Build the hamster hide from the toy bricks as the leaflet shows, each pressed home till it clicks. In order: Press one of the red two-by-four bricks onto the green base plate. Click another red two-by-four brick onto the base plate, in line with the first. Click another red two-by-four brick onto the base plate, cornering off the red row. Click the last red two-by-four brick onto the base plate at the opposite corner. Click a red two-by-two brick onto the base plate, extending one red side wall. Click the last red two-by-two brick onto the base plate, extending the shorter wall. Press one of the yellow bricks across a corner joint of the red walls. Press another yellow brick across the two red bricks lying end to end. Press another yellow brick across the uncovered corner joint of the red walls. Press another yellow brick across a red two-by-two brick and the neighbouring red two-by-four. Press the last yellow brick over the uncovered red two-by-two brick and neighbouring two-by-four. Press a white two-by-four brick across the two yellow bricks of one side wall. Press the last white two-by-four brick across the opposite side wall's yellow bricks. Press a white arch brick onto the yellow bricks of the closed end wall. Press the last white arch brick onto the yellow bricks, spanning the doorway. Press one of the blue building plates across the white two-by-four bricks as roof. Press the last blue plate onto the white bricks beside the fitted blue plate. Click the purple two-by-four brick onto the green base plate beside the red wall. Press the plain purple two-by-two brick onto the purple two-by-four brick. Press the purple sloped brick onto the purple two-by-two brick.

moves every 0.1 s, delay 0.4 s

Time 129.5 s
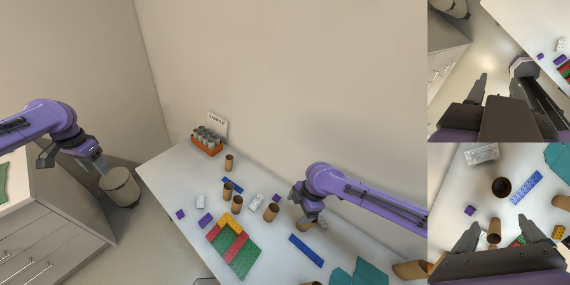C543 R578647310501600500505500400083e631579250 L400607329500600500597500475052e370555247

B499500482
R499499501 L498501499 B493500488
B482500478
B467501459
L502497496 B455502442
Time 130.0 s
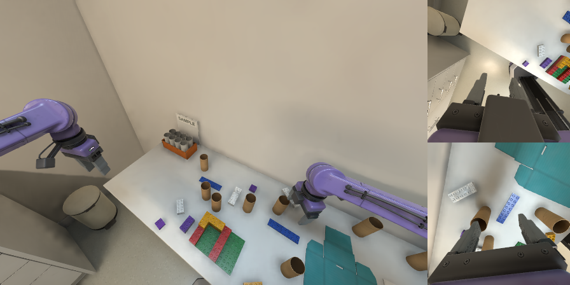C543 R578648310500600500505500400083e631579247 L400607329500600500597500475052e370555250

R503499494 B446503431
L503497497 B444504428
B445504431
B453503441
R498500502499500500500 B463502456
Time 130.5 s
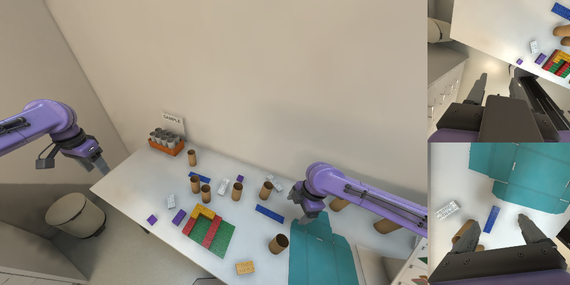C543 R578647310501600500505500400083e631579252 L400608328500600499597500475052e370555249

L498501502 B478501473
R499501504
R498501505 L498502503
hold
hold
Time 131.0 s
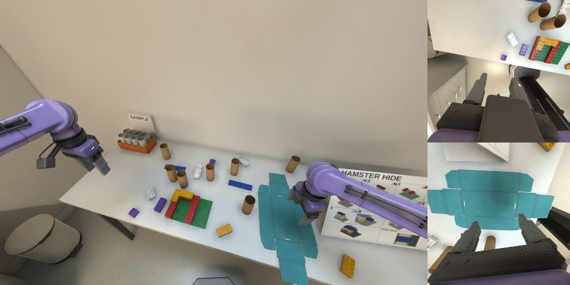C543 R579647311500600500505500400083e631579250 L400607329500600500597500475052e370555252

hold
hold
L501499499
hold
hold
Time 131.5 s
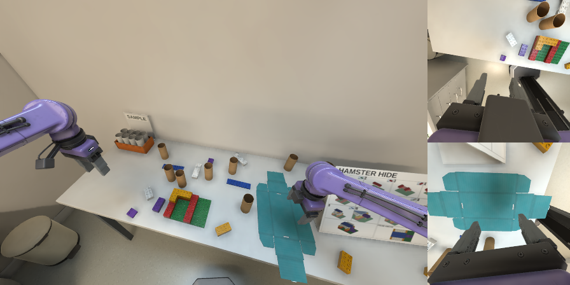C543 R578647310500600500505499400083e632579247 L400608328500600499597500475052e371555249

hold
hold
hold
R503498498500501500500
R507496495500504500500
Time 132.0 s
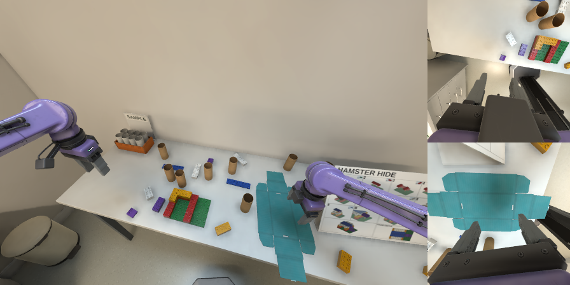C543 R578647310500600500505500400083e632579247 L400607328500600500597500475052e370555250

R516494488500508500500
R524494481500512500500
R534499474500516500500
R541505469500520500500
R546514466500522500500
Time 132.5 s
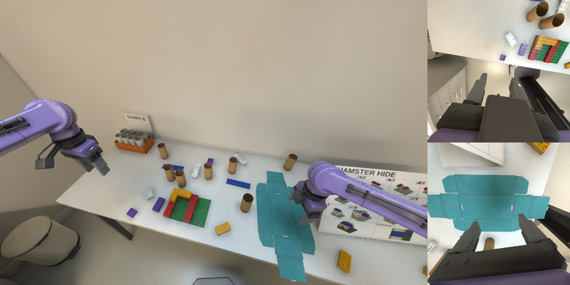C543 R580647309500600500503500400083e632579246 L400607328500600500597500475052e370555250

R548520464500523500500
R548525464500523500500
R547528464500523500500
R545531466500522499500
R542534467499520499500
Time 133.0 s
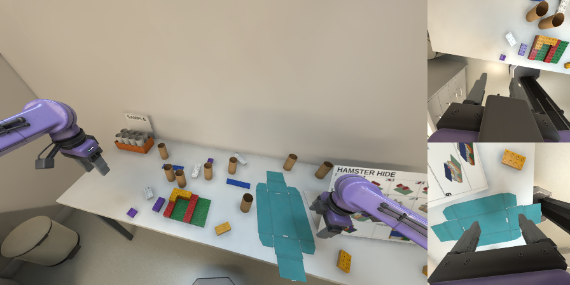C543 R595648298500600500477500403083e632583225 L400607328500600500597500475052e370555250

R538535472499518499500
R532532476500515500500
R523526483500511500500
R515518489500507500500
R507510495
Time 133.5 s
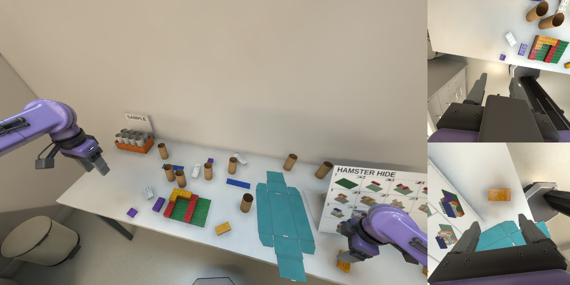C543 R614661283500600500447500415083e625585203 L400607329500600500597500475052e370555250

hold
hold
hold
hold
hold
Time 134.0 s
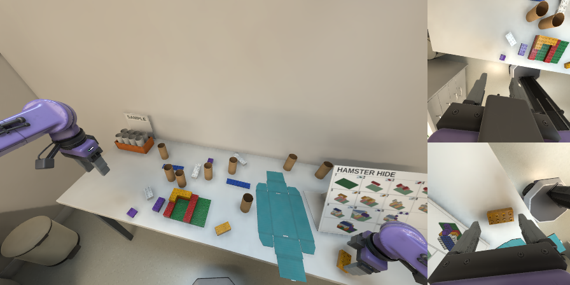C543 R622670277500600500436500423083e622586198 L400607328500600500597500475052e370555250

hold
R500504498500501500500
R500509496
R500517495
R500521496
R499520497
R500515499
R500509499
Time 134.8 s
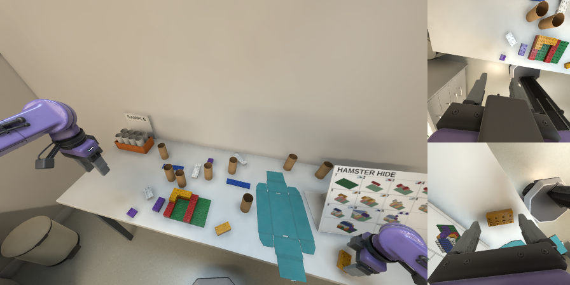C543 R622672276500600500435500424083e622586198 L400607328500600500597500475052e370555250

hold
hold
R500500500
hold
R500500500500500500470
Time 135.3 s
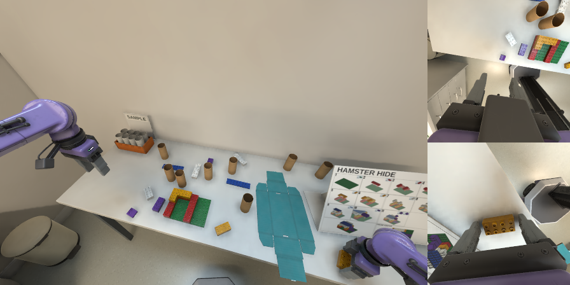C543 R622679275500600500435500424083e623587200 L400607328500600500597500475052e370555250

hold
hold
hold
R500499500
R498494502
R496488505e499501497
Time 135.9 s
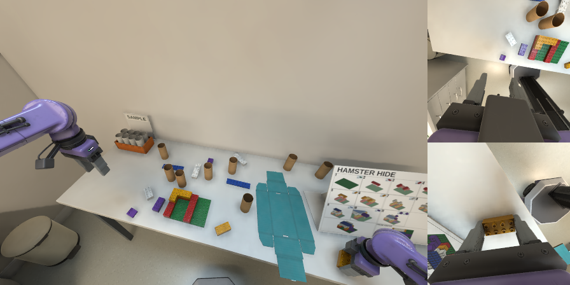C543 R622679275500600500435500424062e623587200 L400607328500600500597500475052e370555250

R491476510500499500500
R485466516500498500500
R478457523500497500500
R471453529500496500500
R465454534500495500500
R460459537500495500500
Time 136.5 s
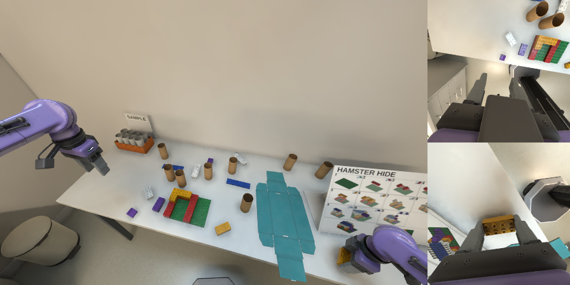C543 R620674277500600500436500423062e623588199 L400607328500600500597500475052e370555250

R455467539500494500500
R451475540500494500500
R447483541500494501500
R444489541500494501500
R442494540500494501500
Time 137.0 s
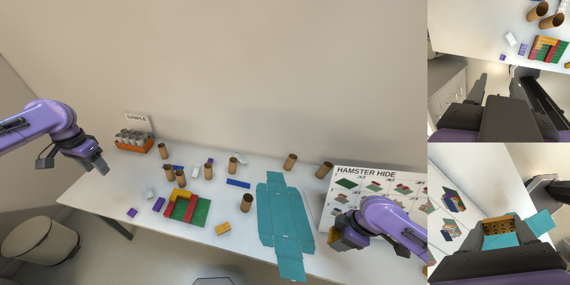C543 R607655290500600500441500420062e628584209 L400607328500600500597500475052e370555250

R440496538500494500500
R439498535501494500500
R437498534501494500500
R436498531501494501500
R435498529500495501500
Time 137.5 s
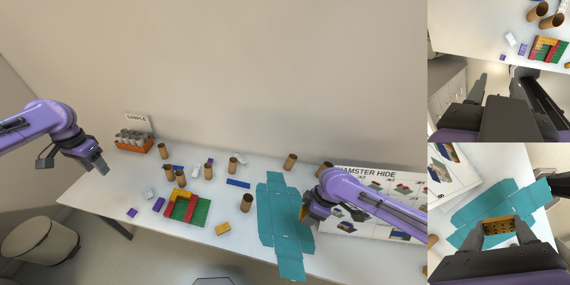C543 R584649308500600499448500415062e633581237 L400607328500600500597500475052e370555250

R434498527500495501500
R434499525501495501500e458494558
R433500522501494501500e454496553
R433502520501494501500e451500548
R432503518501494501500e447500544
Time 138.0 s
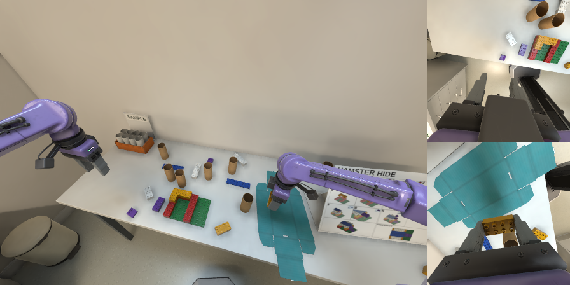C543 R558648321501600499455500410062e624576269 L400607328500600500597500475052e370555250

R431506515500495501500e443503540
R431510513501495501500e441508535
R431512510501495501500e439510530
R431515508501495501500e440513524
R432516505501495501500e439512519
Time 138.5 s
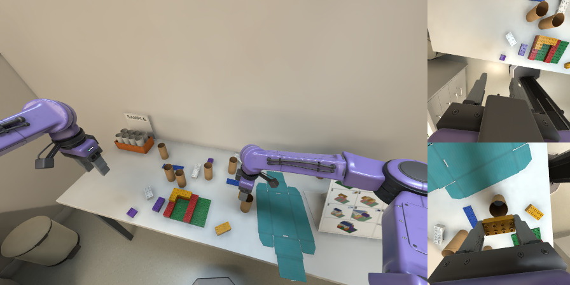C543 R529648330500600500463500407062e604573293 L400607328500600500597500475052e370555250

R433518503501495501500e437516514
R436520501501495501500e438518509
R443523500501496501500e444520504
R452523499501496501500e452519500
R466520499
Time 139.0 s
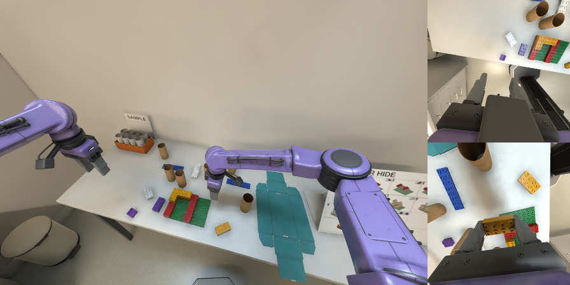C543 R500654334500600499470500405062e578577305 L400607328500600500597500475052e370555250

R479516499
R491509501
R497505501500500500500
hold
hold
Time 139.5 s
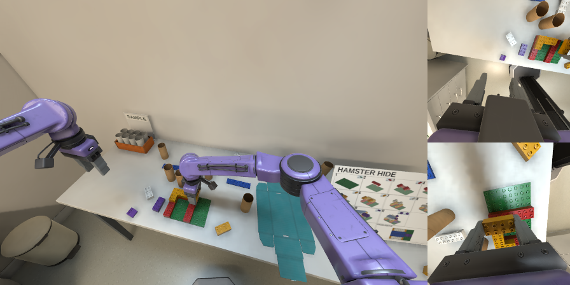C543 R478662333500600500476500403062e556584307 L400607328500600500597500475052e371555250

hold
hold
hold
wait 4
R501508500
R501516501500499500500
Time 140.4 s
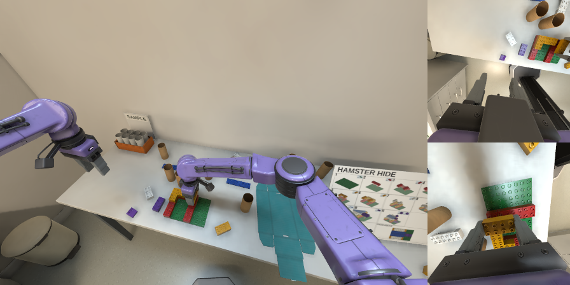C543 R476664334500600500476500403062e552586307 L400607328500600500597500475052e370555250

R501519500
R499515500
R499509500
R499505500
R499504500
R500504500
R500507500e501507498
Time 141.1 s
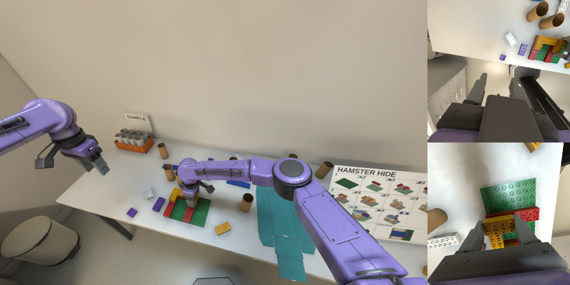C543 R476669334500600500476500403062e551588306 L400607328500600500597500475052e370555250

R500509500
R501513500
R501516500
R501517500
R501513500
